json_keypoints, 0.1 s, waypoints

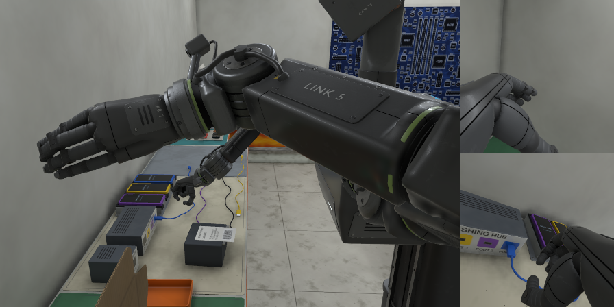R 499 -425 100, 24 6 -97, 81 -56 17, 9, tips 14 24 90, 15 55 92, 5 36 62, -8 34 56, -18 33 50. L 464 274 541, 70 -44 -57, -63 -75 -19, 81, tips 13 10 103, 18 -89 104, 3 -89 105, -11 -90 102, -24 -88 86. Base. Camera 280 681 681, 5 -94 -34, -100 -5 -1
{"right": {"points": [469.6, -431.9, 215.8, 487.4, -417.0, 97.2, 510.5, -433.0, 102.1], "thumb": [14.4, 24.3, 90.4], "index": [14.6, 54.7, 91.9], "middle": [5.2, 36.3, 61.9], "ring": [-8.1, 33.6, 55.7], "little": [-17.5, 33.1, 50.3]}, "left": {"points": [380.7, 326.7, 609.2, 432.3, 236.0, 531.5, 496.1, 311.3, 551.0], "thumb": [12.7, 10.3, 103.3], "index": [17.7, -89.0, 104.3], "middle": [3.3, -89.5, 105.3], "ring": [-10.6, -90.1, 102.1], "little": [-23.7, -87.9, 85.7]}, "base": [0.0, 0.0, 0.000]}

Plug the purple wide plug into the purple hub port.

{"right": {"points": [459.1, -450.0, 191.2, 460.8, -432.7, 71.6, 488.4, -440.0, 74.3], "thumb": [15.0, 25.0, 90.5], "index": [14.5, 54.7, 91.9], "middle": [5.4, 36.3, 61.4], "ring": [-8.2, 33.9, 54.5], "little": [-17.3, 33.1, 50.4]}, "left": {"points": [381.1, 327.7, 608.9, 432.8, 237.0, 531.2, 496.5, 312.4, 550.8]}, "base": [0.0, 0.2, 0.000]}
